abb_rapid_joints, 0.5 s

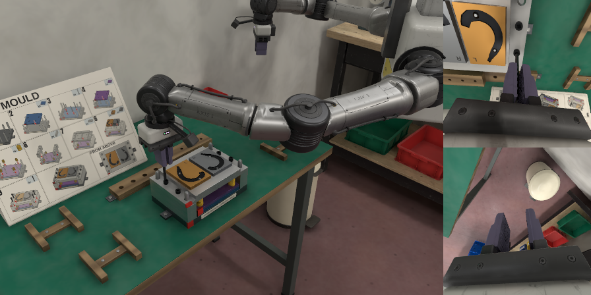R joints 85 44 -75 103 89 -102 43, 523 -212 186, 0 1 -100, 28 -96 -1, 28. L joints 85 46 -70 48 76 -100 143, 643 510 162, -1 0 -100, 61 80 -1, 6. Torso joints 271. Base. Camera 312 1278 754, 19 -80 -56, -97 -24 1
T_ROB_R: MoveAbsJ [84.8,43.5,-74.8,103.2,89.1,-101.9,43.1], vmax, fine, tool0;
T_ROB_R: g_MoveTo 27.8;
T_ROB_L: MoveAbsJ [84.5,45.6,-70.4,47.6,76.3,-99.6,143.0], vmax, fine, tool0;
T_ROB_L: g_MoveTo 5.7;
Set_torso [271.3];
Set_base [0.0,0.0,0.0];

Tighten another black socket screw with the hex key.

T_ROB_L: MoveAbsJ [83.7,45.7,-69.5,48.1,75.8,-99.6,151.2], vmax, fine, tool0;
T_ROB_L: g_MoveTo 0.0;
